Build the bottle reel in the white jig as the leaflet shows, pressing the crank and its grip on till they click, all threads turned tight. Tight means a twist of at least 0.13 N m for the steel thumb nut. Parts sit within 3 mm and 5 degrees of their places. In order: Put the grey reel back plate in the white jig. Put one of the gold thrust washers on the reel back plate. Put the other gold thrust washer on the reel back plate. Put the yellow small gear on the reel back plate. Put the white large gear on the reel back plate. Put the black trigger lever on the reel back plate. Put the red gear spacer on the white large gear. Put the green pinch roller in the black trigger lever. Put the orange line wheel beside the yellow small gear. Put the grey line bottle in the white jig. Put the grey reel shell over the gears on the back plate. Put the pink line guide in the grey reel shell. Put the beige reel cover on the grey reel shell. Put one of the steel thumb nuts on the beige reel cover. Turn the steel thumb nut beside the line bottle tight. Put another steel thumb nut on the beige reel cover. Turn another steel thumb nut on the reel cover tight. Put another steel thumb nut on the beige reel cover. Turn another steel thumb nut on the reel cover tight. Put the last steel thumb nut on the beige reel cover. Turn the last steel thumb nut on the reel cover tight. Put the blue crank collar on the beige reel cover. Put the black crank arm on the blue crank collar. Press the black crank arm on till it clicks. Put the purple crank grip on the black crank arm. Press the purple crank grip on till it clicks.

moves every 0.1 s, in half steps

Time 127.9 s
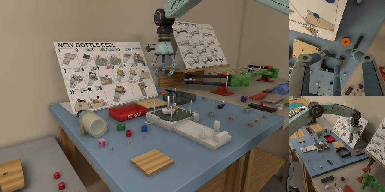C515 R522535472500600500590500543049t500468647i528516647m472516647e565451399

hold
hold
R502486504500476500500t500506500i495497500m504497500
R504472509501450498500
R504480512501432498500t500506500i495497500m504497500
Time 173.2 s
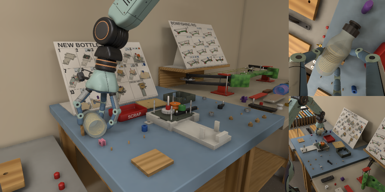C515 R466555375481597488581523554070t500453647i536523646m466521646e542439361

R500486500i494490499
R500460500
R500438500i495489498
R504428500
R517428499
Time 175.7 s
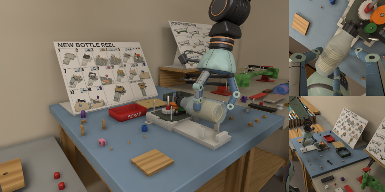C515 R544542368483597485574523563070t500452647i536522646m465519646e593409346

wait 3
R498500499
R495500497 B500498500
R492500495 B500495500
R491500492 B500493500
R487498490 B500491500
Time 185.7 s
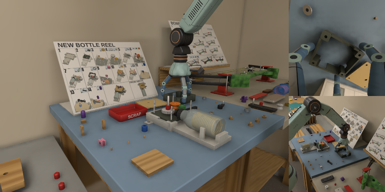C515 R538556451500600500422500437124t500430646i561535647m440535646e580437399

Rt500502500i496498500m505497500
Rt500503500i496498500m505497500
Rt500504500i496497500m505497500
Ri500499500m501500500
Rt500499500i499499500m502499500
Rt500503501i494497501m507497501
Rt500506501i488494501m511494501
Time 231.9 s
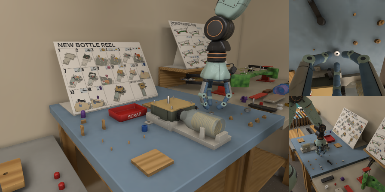C515 R560552404500600499498499400030t500477647i520511647m480511647e595416373

R501540498
R500530500
R500516500
hold
hold
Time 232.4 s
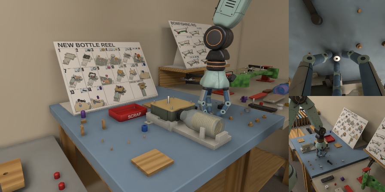C515 R560559404500600500498500400030t500477647i520511647m480511647e590419377

hold
Rt500505500i496498500m504498500
hold
Rt500505500i496498500m504498500
Rt500505500i496498500m504497500
Rt500505500i496498500m504497500
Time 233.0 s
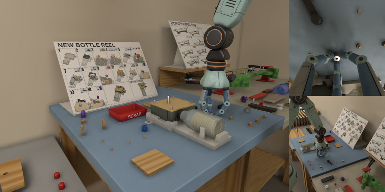C515 R560559404500600500498500400021t500482647i516509647m484509647e590419377

Rt500505500i496497500m504497500
Rt500505500i495497500m505498500
Rt500502499i497498499m503499499
Rt500504497i494496496m506497496
Rm506496496
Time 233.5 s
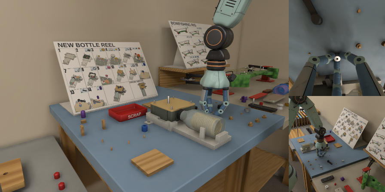C515 R560559404500600500498500400014t500486647i514508647m487508647e590419377

hold
Ri494497497m504497498
hold
hold
R500474500
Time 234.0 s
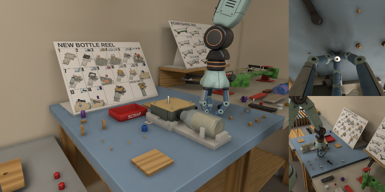C515 R560559404500600500498500400013t500486646i513508646m487507646e590419377

R500446500
R498432499
R498430496500498500500
R485432490500488500500
R469436481500476500500
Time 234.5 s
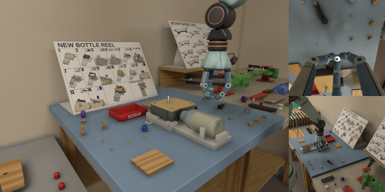C515 R559542403500600500501500400013t500486646i513508646m487507646e601412367

R447450467501458498500
R427468454499440497500
R410484444498426499500
R400496437498418499500
R397502435498416499500
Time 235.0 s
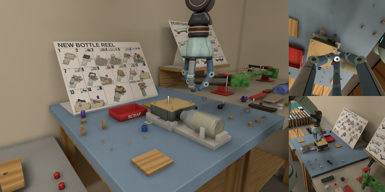C515 R538534390501600500557500418013t500486646i513508646m487507646e596412363

R400506437497418501500
R429522455497442501500
R459536475499466502500
R481528488499484502500
hold
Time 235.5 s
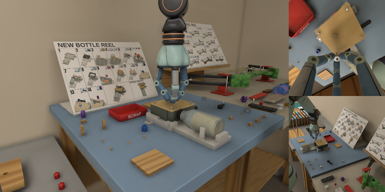C515 R521539380502600500588498453013t500486646i513508646m487507646e583418363

hold
hold
R500500500499500502500
hold
hold
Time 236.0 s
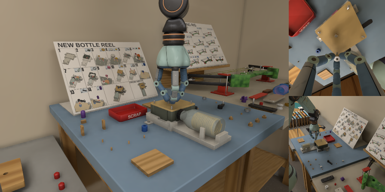C515 R521539380501600499588499453013t500486646i513508646m487507646e583418364

R499508502
R497518501
R498522499
R500520500
R500512500
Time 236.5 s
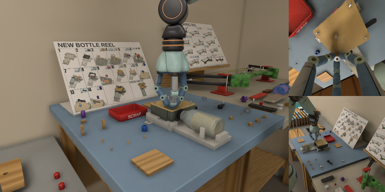C515 R521543380501600499588499453013t500486646i513508646m487507646e580419364

hold
hold
R499502502500546500500
R499502502500592500500
R502502501500610500500
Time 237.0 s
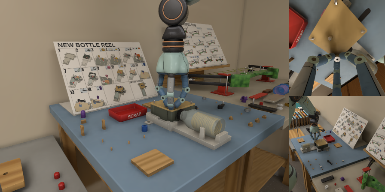C515 R521544380501600499568499426013t500487646i514508646m487507646e580419365

R502502501500612500500
R502502501500612500500
R502502501500612500500
R502502501498610499500
R502502501498612499500
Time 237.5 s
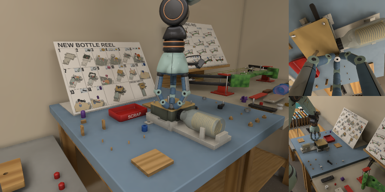C515 R521544380500600499470499405013t500486646i514507646m487507646e581419365

R501502498500610500500
R501502498500610500500
R501502498498612499500
R501502498498612499500
R501502498500612500500
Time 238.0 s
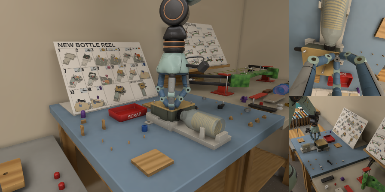C515 R522544380500600499403500477013t500486646i514507646m487507646e581419365

R501500498500612500500
R501502498498610499500
R498502499498610499500t500503499m505496497
R498500499500610500500
R498500499500610500500
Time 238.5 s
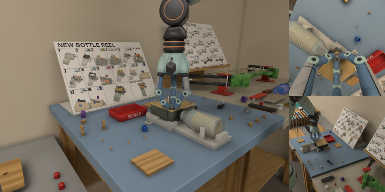C515 R522544380500600499432501574013t500486646i513507646m487506646e581419364

R498502499500608500500
R498502499500608500500
R498500499500610500500
R498500499500610500500
R498502499500610500500
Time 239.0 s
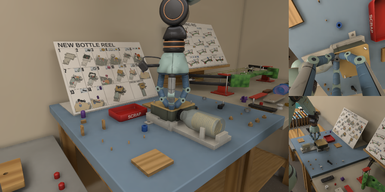C515 R522544380501600500529500596013t500486646i513507646m487506646e581419364

R498502499500610500500
R497500501500610500500
R497500501500610500500
R499502502500610500500
R499502502500602500500
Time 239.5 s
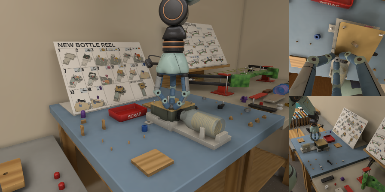C515 R521544380501600500597499523013t500486646i513507646m487506646e580419364

R499500502500564500500
Rm506498498
hold
hold
Rt500502500i497499499m503498499
R500502500500492500500t500499500i500499500m500499500
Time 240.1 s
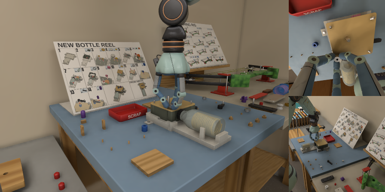C515 R521544380501600500600499495013t500486646i513508646m487507647e580419364

R500502500500452500500t500498500i502501500m498501500
R500500500500412500500t500498500
R500500500500394500500
R500500500500390500500t500499500
R503500499500390500500t500499500
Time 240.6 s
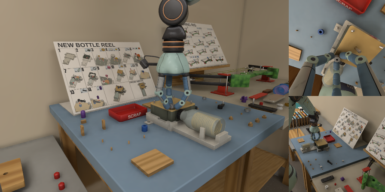C515 R521544380501600500575500566018t500484646i515509646m484508647e580419364

R503500499499390502500
R500500500499390502500t500499500
R499500502500390500500
R500500500500390500500t500499500m500501500
R500500500500388500500
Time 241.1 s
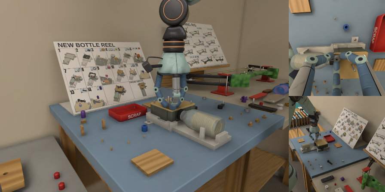C515 R521544380500600499490501600018t500483646i515509646m484508647e581419364

R500500500500390500500
R500500500500390500500
R500500500502390501500
R500500500502390501500
R500500500500390500500
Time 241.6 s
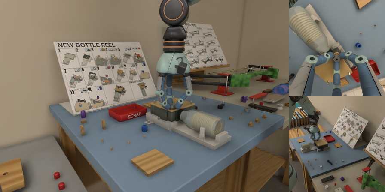C515 R521544380500600500405500531019t500482646i515509646m485509647e581419364

R500500500500390500500
R500500500500388500500
R500500500500388500500
R500500500500390500500
R500500500500390500500
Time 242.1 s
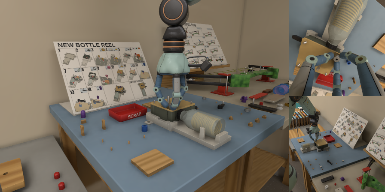C515 R521544380501600499426500433019t500482646i515509646m485509647e581419365

R500500500502388501500
R500500500502390501500
R500500500500390500500
R500500500500390500500
R500500500500390500500
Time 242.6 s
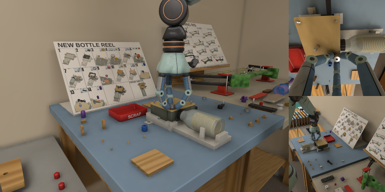C515 R521544380501600499522499402019t500482646i515509646m485509647e581419365

R500500500500390500500
R500500500502388501500
R500500500501398503500
R500500500500436500500
R500500500500476500500
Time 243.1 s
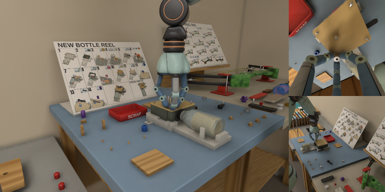C515 R521544380501600499590499456019t500482646i515509646m485509647e581419364

hold
hold
Rt500505500i496498500m505497500
R502500501500502500500
R502500501500508500500t500505500i496498500
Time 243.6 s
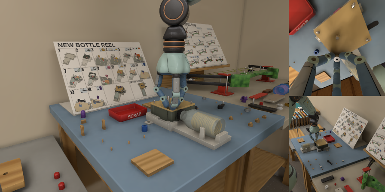C515 R522544380500600499590499457014t500485647i514508647m487507647e581419364

R500500500500522500500t500501499i499499499m502499499
R500500500500556500500t500505497i495497497m507496496
R500500500498590499500i494497497
R500500500498606499500
R500500500500610500500m505495497
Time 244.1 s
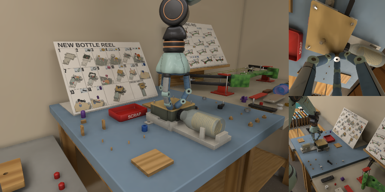C515 R522544380500600499540499408013t500486646i514507646m488508647e581419365

R500500500500610500500i494498497
R500500500498608499500
R500500500498610499500
R500500500501610498500
R500500500501610498500
